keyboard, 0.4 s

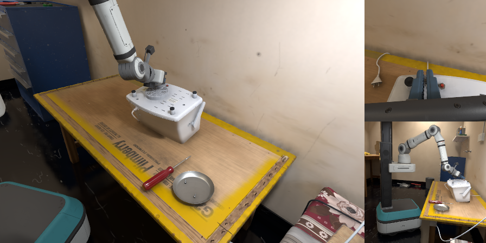R -73 331 875, 37 45 81, 92 -4 -40, 5. Base. Camera 528, 2 52 85, 100 -4 0

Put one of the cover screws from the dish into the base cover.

> a1 f2 s1 z15
